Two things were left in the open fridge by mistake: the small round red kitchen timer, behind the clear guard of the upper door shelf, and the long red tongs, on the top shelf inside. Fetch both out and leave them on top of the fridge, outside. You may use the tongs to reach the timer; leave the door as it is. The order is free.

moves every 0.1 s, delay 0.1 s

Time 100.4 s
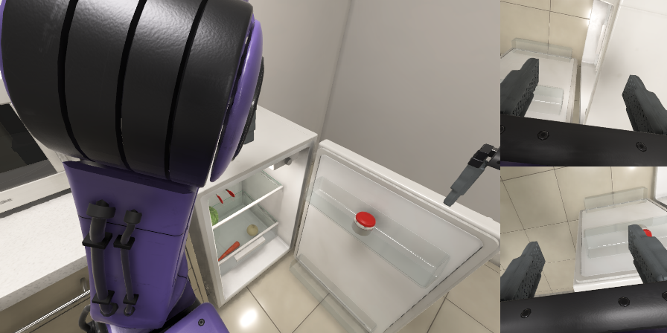C538 R584562301500600500437500578094e582527219 L489563365500600500437500578094e488509281

hold
L504502501
L509504502501500499500
L520510505502500498500
L532516508503500496500
L542522511503500495500
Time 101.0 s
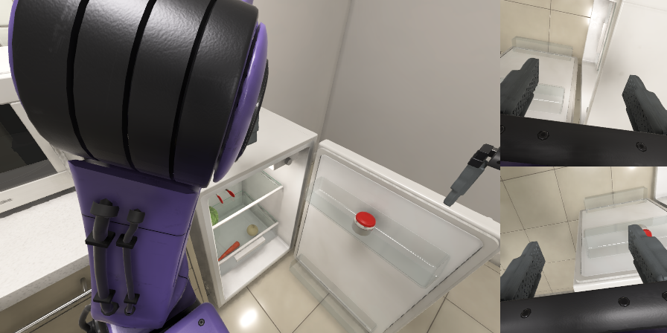C538 R584562301500600500437500578094e582527219 L492564365501600501437500578094e489509281

L548524513504500495500
L551525513504500495500e520508508
L552524511505500495500e521510506
L553523508505500494500e521510504
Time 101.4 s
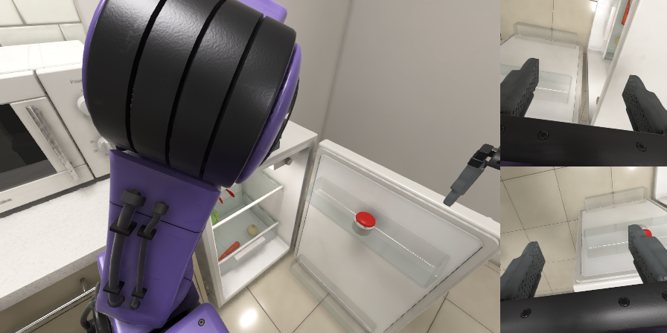C538 R584562301500600500437500578094e582527219 L507572369506600505437500578094e494511284

L553522505505500494500e516509504
L553520501504500494500e509505504
L552519497504500495500e502501505
L553518493503500495500e496498505
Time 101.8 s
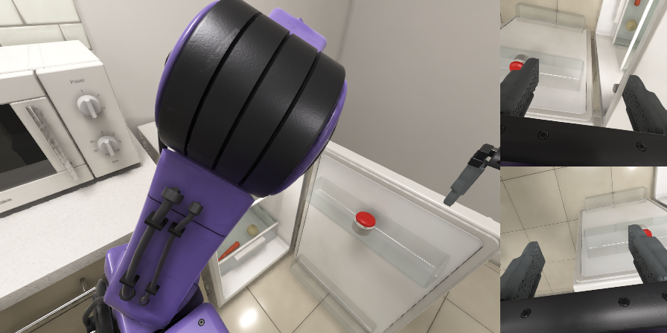C538 R584562301500600500437500578094e582527219 L524580372511599510437499578094e499514285

L553517489503501496500e496498505
L553516485503501496500e496498505
L552515482503500496500e495498506
L552514480503500495500e497499506
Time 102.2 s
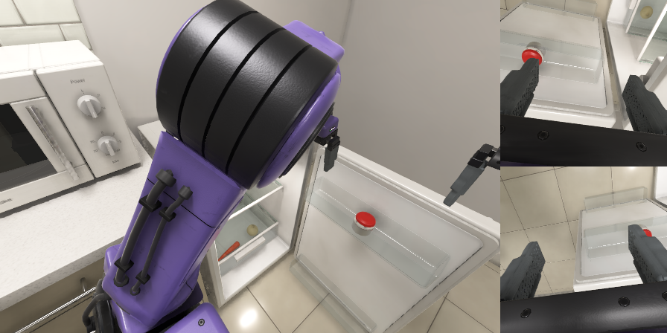C538 R584562301500600500437500578094e582527219 L542586369516598513438500578094e499514287

L552514480503500495500e502502505
L551515481503500496500e507504507
L549517483503500497500e509506510
L545520486502500497500e511508511
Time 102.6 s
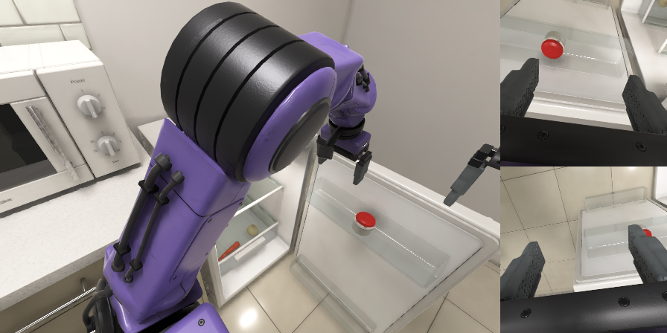C538 R584562301500600500437500578094e582527219 L559591363520597517437500578094e500514289

L539523489502500497500e511510514
L533527493e513511514
L527530497501500498500e516513514
L522534501
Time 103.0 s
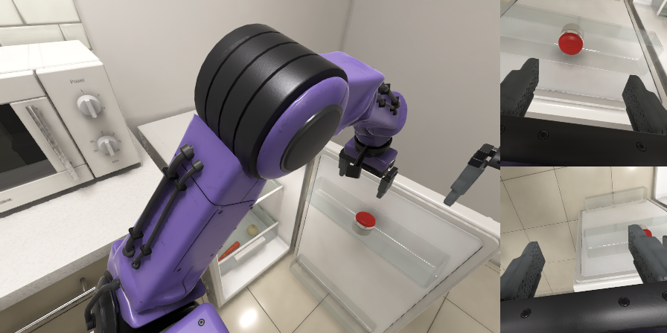C538 R584562301500600500437500578094e582527219 L573598359523596519437499578094e503517293

L517537505
L514538506
L511535506
L507529505
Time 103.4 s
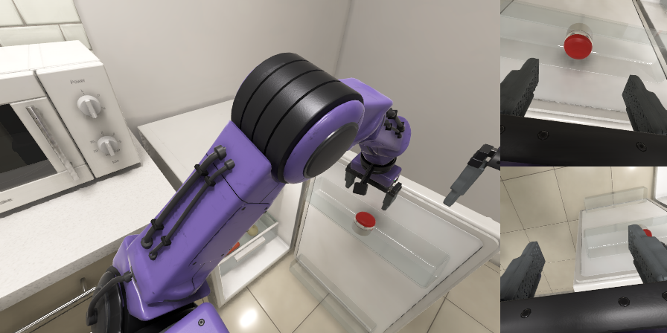C538 R584562301500600500437500578094e582527219 L580610360523595519437500578094e510523298

L505520504
L503512503
hold
hold
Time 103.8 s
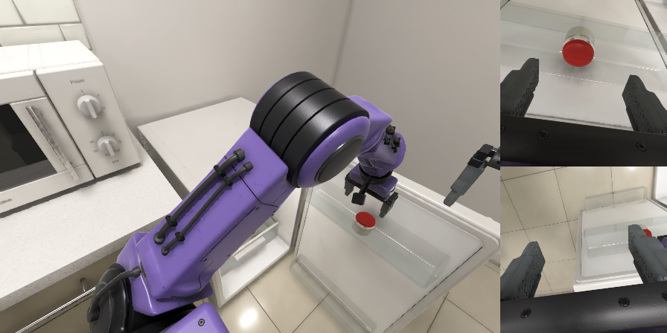C538 R584562301500600500437500578094e582527219 L582618361523595519437500578094e513527301

hold
hold
L501504501
L504508502
L508517505
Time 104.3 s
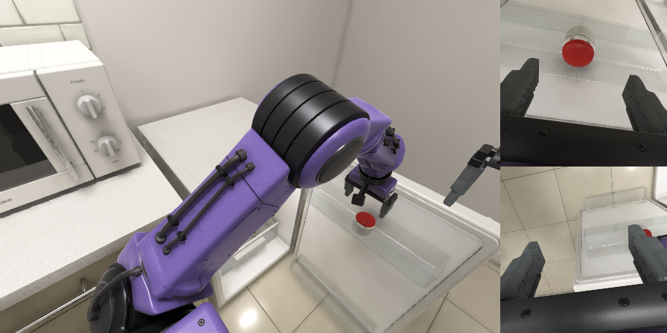C538 R584562301500600500437500578094e582527219 L582619362524595519437500578094e514527301

L511524507
L514530509501500499500
L515532509
L515533509
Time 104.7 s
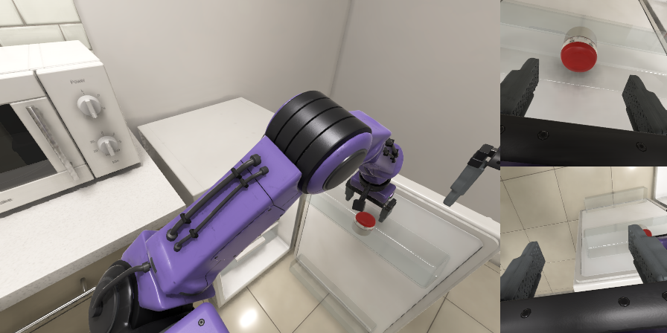C538 R584562301500600500437500578094e582527219 L586627364524595519437500578094e517532304

L514532508
L513531507
L512529506
L510527506
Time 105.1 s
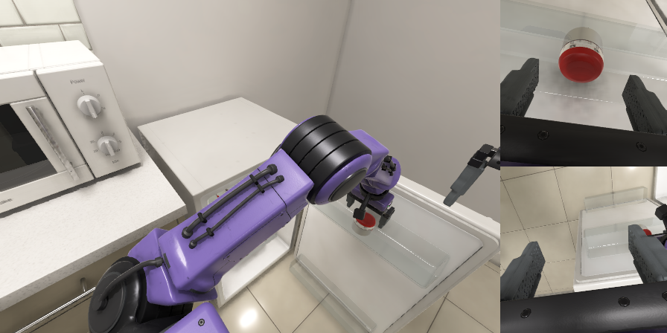C538 R584562301500600500437500578094e582527219 L590638367524595520437500578094e522541309

L508526506
L507525506
L506525506
L506523505
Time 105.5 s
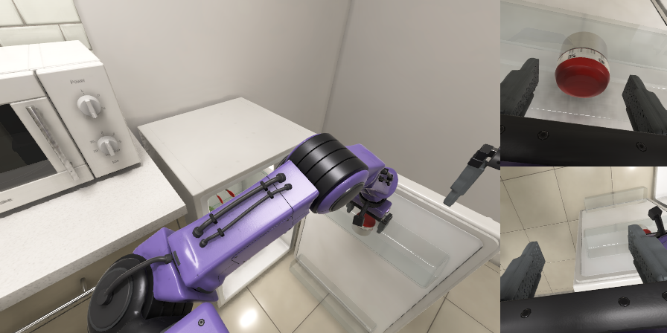C538 R584562301500600500437500578094e582527219 L593647369524595520437500578094e525549312

L505521505
L504515503
L502510502
L501505500
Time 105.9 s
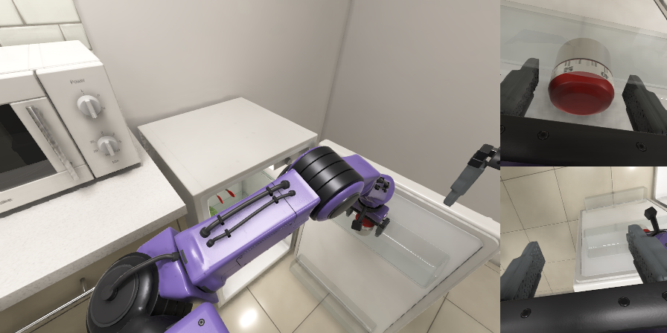C538 R584562301500600500437500578094e582527219 L595654370524595520437500578094e526556314

hold
hold
L500500500
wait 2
L500500500500500500493
hold
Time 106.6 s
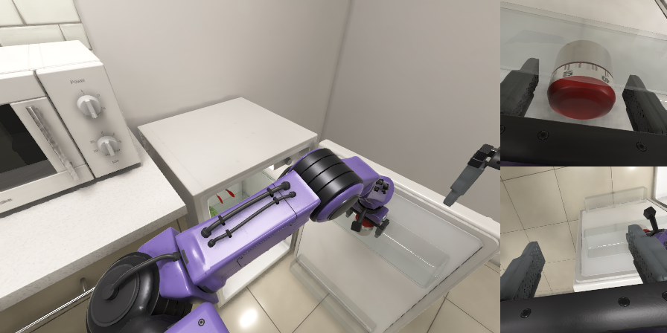C538 R584562301500600500437500578094e582527219 L595655370524595520437500578094e527557314

L500500500500500500493
hold
L500500500500500500493
hold
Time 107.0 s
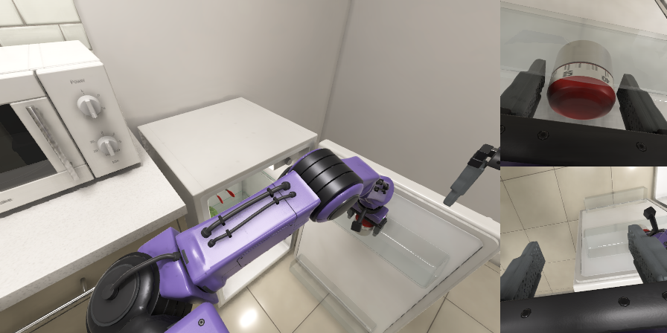C538 R584562301500600500437500578094e582527219 L595655370524595520437500578081e527557314

L500500500500500500493
hold
L500500500500500500493
hold
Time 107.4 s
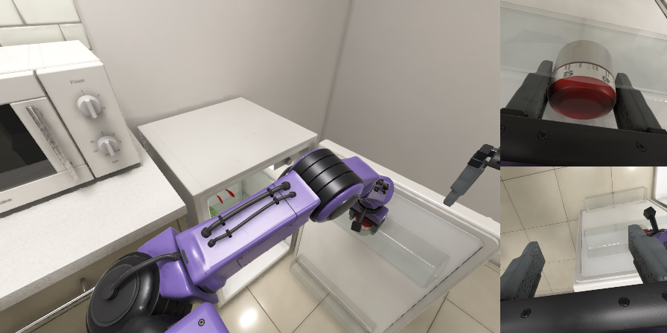C538 R584562301500600500437500578094e582527219 L595655370524595520437500578067e527557314

L500500500500500500493
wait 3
L500495500
L500490500
L501478500
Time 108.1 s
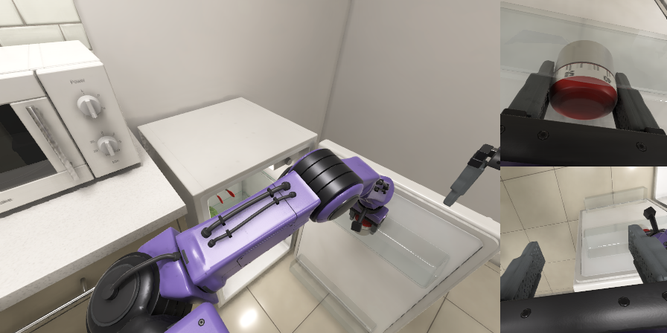C538 R584562301500600500437500578094e582527219 L595654370524595520437500578064e527557314

L501469500
L500461499
L499460499
L500465499
